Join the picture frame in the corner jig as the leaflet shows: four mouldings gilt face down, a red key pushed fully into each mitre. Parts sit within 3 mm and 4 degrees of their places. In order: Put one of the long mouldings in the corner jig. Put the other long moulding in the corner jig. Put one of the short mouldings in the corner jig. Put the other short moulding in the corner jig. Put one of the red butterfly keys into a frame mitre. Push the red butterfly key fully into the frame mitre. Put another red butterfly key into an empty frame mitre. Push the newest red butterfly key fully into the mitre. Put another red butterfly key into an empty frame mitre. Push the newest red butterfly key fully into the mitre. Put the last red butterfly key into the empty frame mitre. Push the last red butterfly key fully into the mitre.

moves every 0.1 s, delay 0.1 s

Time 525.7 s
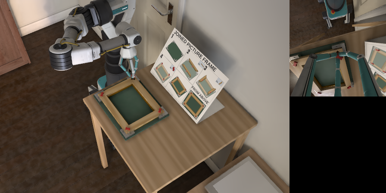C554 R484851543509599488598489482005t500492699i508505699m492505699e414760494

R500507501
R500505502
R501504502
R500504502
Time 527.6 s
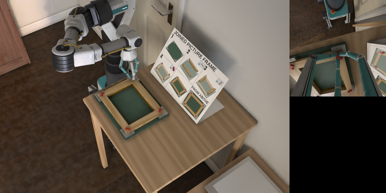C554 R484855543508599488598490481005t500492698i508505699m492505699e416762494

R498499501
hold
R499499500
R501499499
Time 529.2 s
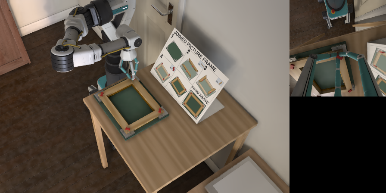C554 R484853542508599488598490482005t500492699i508505699m492505699e414761494

R495478465505500503500
R493487451507500505500e449514503
R491502443508500505500m523490489e455521504
R491513445507500505500
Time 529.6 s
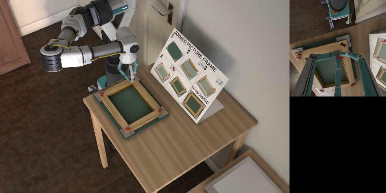C554 R482848529504600495598495481005t500492699i508505699m492505699e400764495

R493522458505500504500
R496526473503500503500
R498523487
R500516496
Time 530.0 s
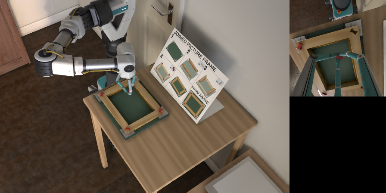C554 R480856517500600500598500481005t500492699i508505699m492505699e395771494

R500509500
R501505501t500509497i483492493m517493492
Rt500503499i494497498m506498498
R501501502t500499500i501500500m499500500
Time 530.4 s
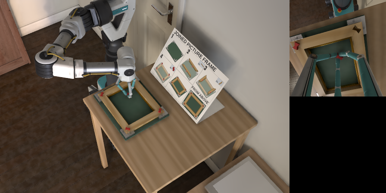C554 R480859517500600500598500481006t500492699i508505699m492506699e396772494

Rt500499500i501501500m499500500
Rt500498500i501501500m499501500
Rt500498500i501501500m499501500
R500499501t500494500i505503500m495503500
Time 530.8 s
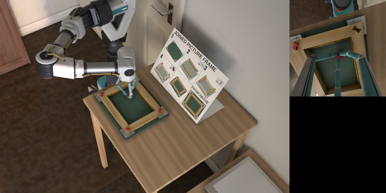C554 R480859517500600500598500481010t500490699i510506700m490507699e396772494

Rt500493500m494503500
Ri504502500m496502500
hold
Rt500499501
hold
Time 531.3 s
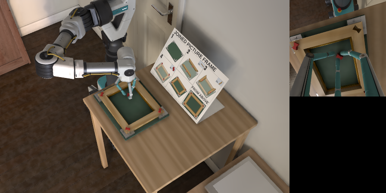C554 R480859517500600500598500481023t500482700i515509700m485509699e396772494

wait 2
R501499501500499500500
R502499502500498500500m499500501
R502499502500497500500
R502498502
R502498501500498500500
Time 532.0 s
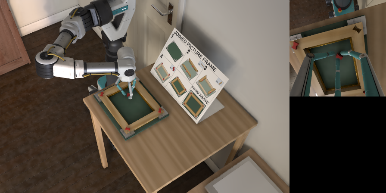C554 R480859517500600500599500483024t500482700i515509700m484510700e396772494

hold
R501499501
Rt500504500i497498500m503498500
Rt500506500i495497500m505497500
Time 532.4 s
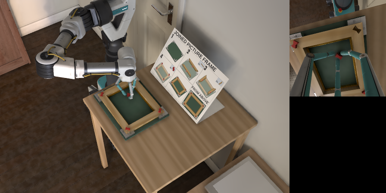C554 R480859517500600500599500484023t500482700i515509700m484510700e396772494

Rt500506500m505497500
Rt500506500i495497500m505497500
Rt500506500i495497500m505497500
Rt500506500i495497500m505497500
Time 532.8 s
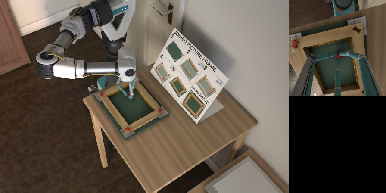C554 R480859517500600500599500484009t500490700i510506700m490506700e396772494

Rt500503498i496498498m505497498
Rt500509496i488493495m512493494
Rt500515493i481489490m520488490
Rt500517493i479488489m522488489
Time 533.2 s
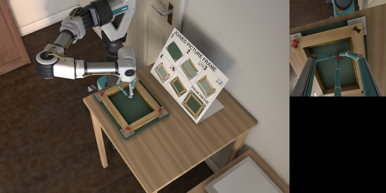C554 R480859517500600500599500484005t500492699i508505700m491505700e396772494

Rt500516494i479488490m521488490
Rt500515494
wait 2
R500496502
R500491502
R500481503
